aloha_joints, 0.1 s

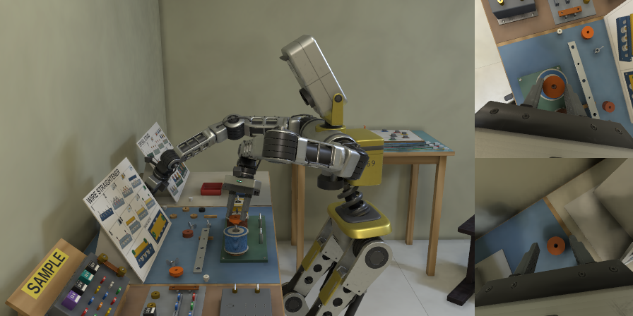R joints 94 20 -123 49 -101 52 70, 697 -278 59, 50 -28 -82, -49 -87 0, 59. L joints 113 31 -111 122 -94 91 139, 391 154 140, 27 33 -91, 78 -63 0, 40. Torso joints 364. Base. Camera 555 1540 733, -12 -95 -28, -99 13 -2
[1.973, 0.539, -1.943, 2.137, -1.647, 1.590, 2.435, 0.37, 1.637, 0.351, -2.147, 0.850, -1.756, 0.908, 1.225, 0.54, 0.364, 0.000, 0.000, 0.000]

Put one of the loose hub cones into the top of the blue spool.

[1.962, 0.534, -1.961, 2.139, -1.667, 1.575, 2.445, 0.28, 1.637, 0.351, -2.147, 0.850, -1.755, 0.908, 1.225, 0.54, 0.364, 0.000, 0.000, 0.000]
